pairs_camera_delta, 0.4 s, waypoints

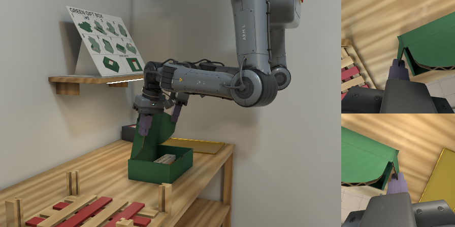R 14 22 1466, -26 94 21, -17 -26 95, 2. L -94 61 1209, -23 93 28, 82 3 57, 2. Base. Camera 1241, 1 -99 -16

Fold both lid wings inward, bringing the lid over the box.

R: position x=+8 y=+12 z=-23 rotation rx=-3.3 ry=+20.1 rz=+10.0 grip=-1 | L: position x=+23 y=+6 z=+12 rotation rx=+7.1 ry=-22.0 rz=-1.2 grip=-1 | base forward=+0 left=+0 turn_left=+0.0
